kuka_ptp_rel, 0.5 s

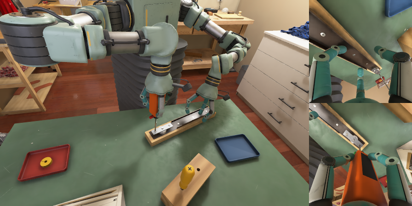R joints 99 52 -100 129 -122 104 -49, 390 -235 184, 2 -3 -100, 4 -100 3, 40, tips 0 -25 145, 24 16 145, -28 12 145. L joints 66 26 -84 111 -138 82 43, 441 -19 64, 9 -40 -91, 94 -25 21, 77, tips 0 46 146, 40 -24 147, -40 -23 147. Torso joints 348. Base. Camera 680 -503 558, -56 49 -66, 63 78 4

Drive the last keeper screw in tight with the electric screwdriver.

R: PTP_REL {A1 0.40, A2 -0.02, A3 0.20, A4 -0.05, A5 0.35, A6 0.35, A7 -0.22}
R: GRIP(24.4)
R: SET_index({index_x 0.5, index_y -1.6, index_z -0.3})
R: SET_middle({middle_x 1.7, middle_y 1.7, middle_z 0.2})
L: GRIP(88.6)
L: SET_index({index_x -0.6, index_y 1.1, index_z -0.7})
